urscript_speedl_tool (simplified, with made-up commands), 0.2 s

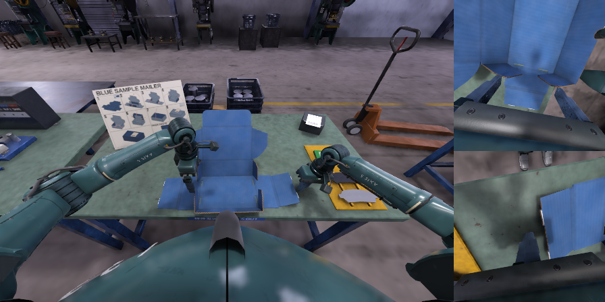R 310 563 330, -18 98 0, -98 -18 -2, 0. L -121 467 326, 1 100 1, 1 1 -100, 109. Base. Head 0 46. Camera 585, 0 72 70, 100 0 0

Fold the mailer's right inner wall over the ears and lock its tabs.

right: speedl(in_tool([0.000, 0.000, 0.000, 0.00, 0.00, 0.00]), a=5)
right: rq_move(255)
left: speedl(in_tool([-0.002, -0.002, 0.003, -0.01, 0.00, -0.01]), a=5)
left: rq_move(1)
set_base([0.000, 0.000, 0.00])
set_head([0.00, 0.00])
